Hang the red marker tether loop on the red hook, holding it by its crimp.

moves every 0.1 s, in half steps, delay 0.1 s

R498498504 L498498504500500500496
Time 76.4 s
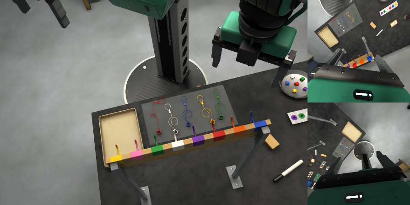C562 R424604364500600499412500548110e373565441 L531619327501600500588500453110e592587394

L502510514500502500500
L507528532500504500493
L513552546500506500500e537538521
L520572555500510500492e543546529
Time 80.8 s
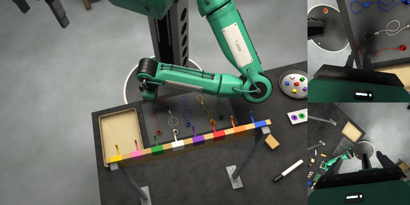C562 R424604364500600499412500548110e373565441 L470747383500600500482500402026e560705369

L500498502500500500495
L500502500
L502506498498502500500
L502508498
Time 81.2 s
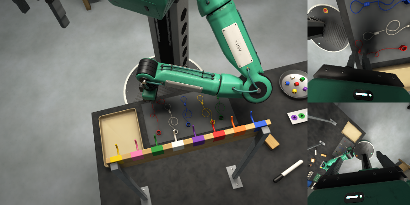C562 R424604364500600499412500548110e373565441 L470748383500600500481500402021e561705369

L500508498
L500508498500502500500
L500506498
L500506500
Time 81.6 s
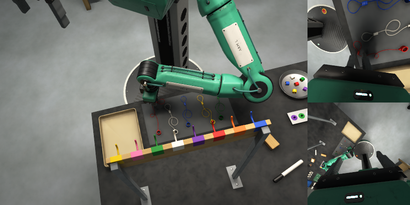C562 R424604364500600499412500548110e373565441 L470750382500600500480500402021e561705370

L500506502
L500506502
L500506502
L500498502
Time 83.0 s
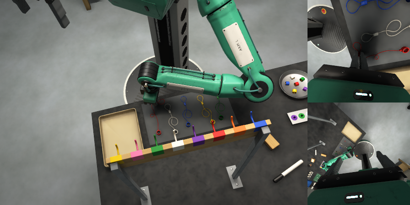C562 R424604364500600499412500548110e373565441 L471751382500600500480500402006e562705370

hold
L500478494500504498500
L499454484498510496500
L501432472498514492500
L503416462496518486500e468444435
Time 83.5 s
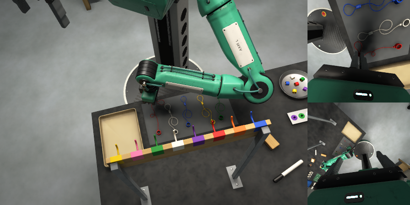C562 R424604364500600499412500548110e373565441 L471743378503600499474500404006e560702366

L502410452495520482500e463410415
L502410446493520480500e463394415
L506410444493520480500e468388427
L508410442491522480500e472384439
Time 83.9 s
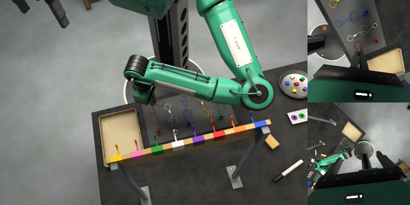C562 R424605364500600499412500548110e373565441 L472723366516598493459500409006e552680348

L512412442489522478500e476384451
L516412443487520478500e481382463
L520410445485520478500e487376472
L526408449485520478500e493374484
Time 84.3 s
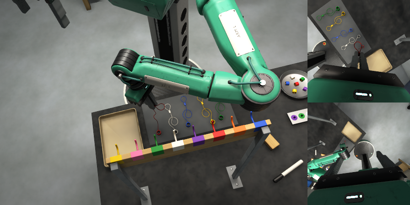C562 R424604364500600499412500548110e373565441 L475704353529594480445500417006e548654340

Re500504496 L533406455483522477500e502376494
L537404459481522477500e504376506
L541406463481520479500e515382518
L545406465479520479500e523386527
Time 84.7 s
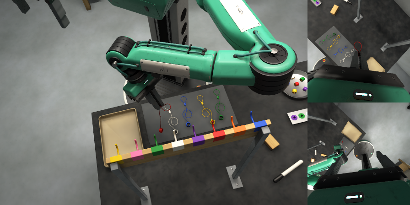C562 R424604364500600499412500548110e373565441 L483684343539584463432500427006e551627341

L551408464477522479500e531394537
L553408462475522479500e537404545
L555412462475520479500e542410553
L555414460473520479500e548422558
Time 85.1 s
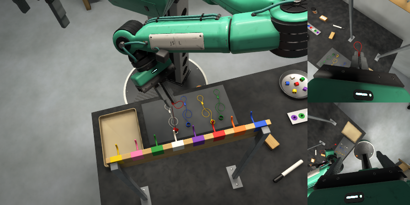C562 R424604364500600499412500548110e373565441 L495665335544569443421500439006e560605351

L551422460473520483500e556458552
L545434461475518485500e557492540
L539446463480514487500e551508530
L531456467482512489500
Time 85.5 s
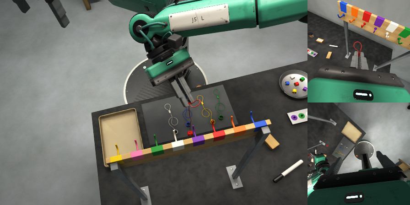C562 R424604364500600499412500548110e373565441 L506650326542553427414500450006e572601361

L521468475486510492500
L513480484490508494500e524522507
L506488494e512518500
L502494500
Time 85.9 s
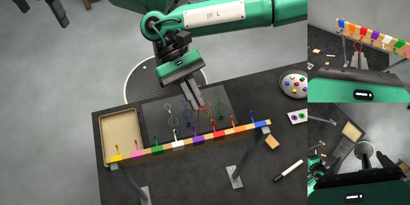C562 R424604364500600499412500548110e373565441 L509646321540546421411500455006e578604364

hold
hold
hold
hold
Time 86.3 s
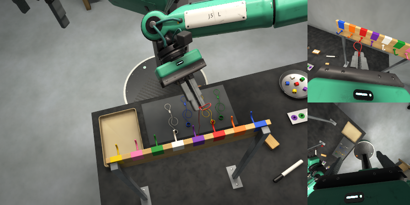C562 R424604364500600499412500548110e373565441 L509646321540545421411500455006e579605364

hold
hold
hold
hold
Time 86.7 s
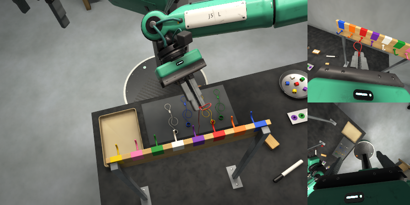C562 R424604364500600499412500548110e373565441 L509646321540546421411500455006e579605364

hold
hold
hold
hold
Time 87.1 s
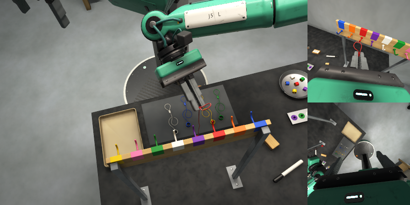C562 R424604364500600499412500548110e373565441 L509646321540546421411500455006e579605364

hold
hold
hold
hold
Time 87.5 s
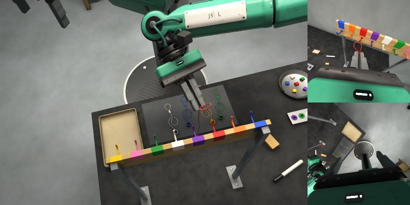C562 R424604364500600499412500548110e373565441 L509646321540546421411500455006e579605364

hold
hold
L504494494
L507494482
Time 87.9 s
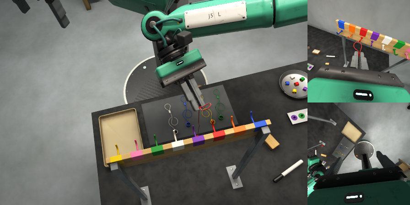C562 R424604364500600499412500548110e373565441 L510645320540545421411500455006e579605364

L509498476
L507502476
L505508476
L505514480
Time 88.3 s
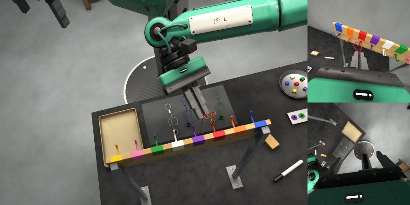C562 R424604364500600499412500548110e373565441 L512647314540546421411500455006e581607364

L505516484
L506516488
L504514490
L504514494
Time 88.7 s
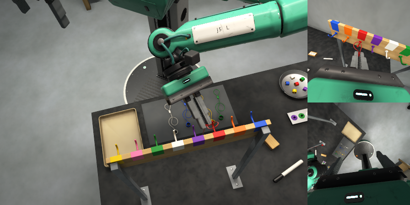C562 R424604364500600499412500548110e373565441 L513651310540546421411500455006e582610364

L504512496
L502508498
hold
L500498502
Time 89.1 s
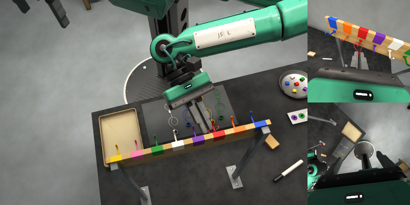C562 R424604364500600499412500548110e373565441 L514653309540546421411500455006e582611363

hold
hold
hold
hold
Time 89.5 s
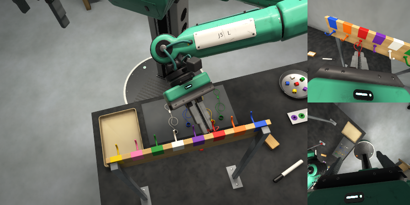C562 R424604364500600499412500548110e373565441 L514653309540546421411500455006e582611364

hold
hold
L500498504500500500519
hold
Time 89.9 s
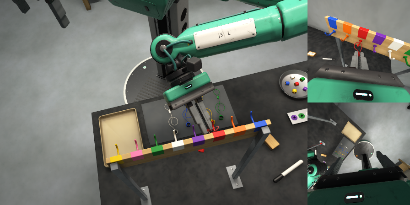C562 R424604364500600499412500548110e373565441 L514653309540546421411500455007e582611364

hold
hold
L496496506500498500508
L495494516500496500500
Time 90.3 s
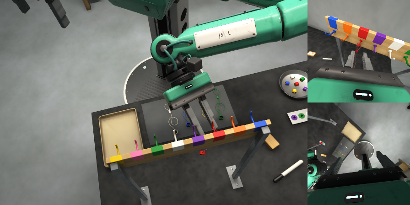C562 R424604364500600499412500548110e373565441 L514653309541546421411500454033e582611363

L489494528500494500511
L480492549500488500500
L470492565500482500511
L462498571500480500500e417432475
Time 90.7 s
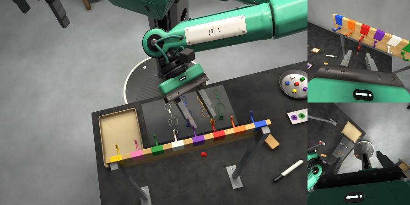C562 R424604364500600499412500548110e373565441 L510652319547546425415500447055e574606359

L462502567500480500500e404410487
L470502555500484500500e416424495
L479502539500488500500e440454496
L491502520e468480497
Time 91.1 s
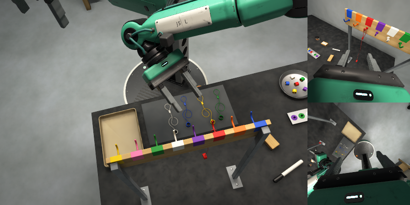C562 R423604364500600499412500548110e373565441 L503653330556545430422499437055e557591358

hold
hold
hold
hold
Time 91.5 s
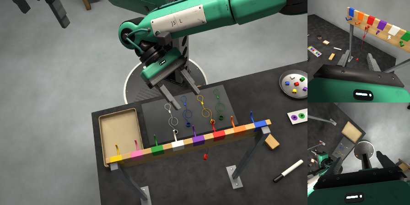C562 R424604364500600499412500548110e373565441 L503653330556546431422500437055e556590358

hold
L496496504
hold
L498498504
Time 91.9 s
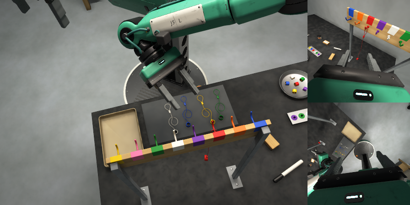C562 R424604364500600499412500548110e373565441 L502653330556546431422500437055e556590358

hold
hold
hold
hold
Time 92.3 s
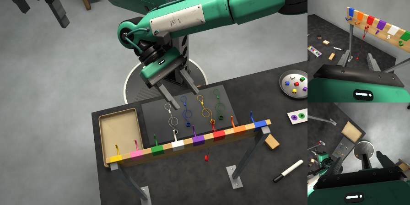C562 R424604364500600499412500548110e373565441 L502653330556546431422500437055e556590358

hold
hold
hold
hold
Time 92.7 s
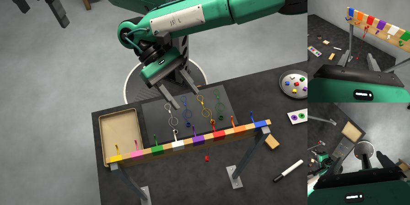C562 R424604364500600499412500548110e373565441 L502653330556546431422500437055e556590358

hold
hold
hold
hold
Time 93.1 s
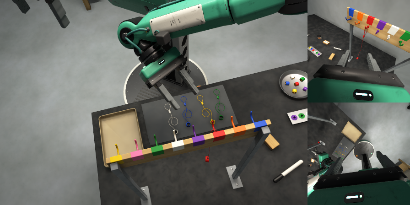C562 R424604364500600499412500548110e373565441 L502653330556546431422500437055e556590358

hold
hold
hold
hold
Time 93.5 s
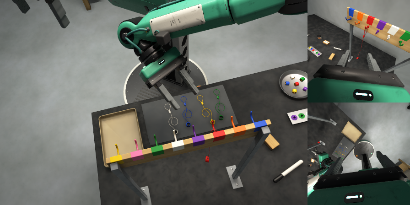C562 R424604364500600499412500548110e373565441 L502653330556546431422500437055e556590358

done
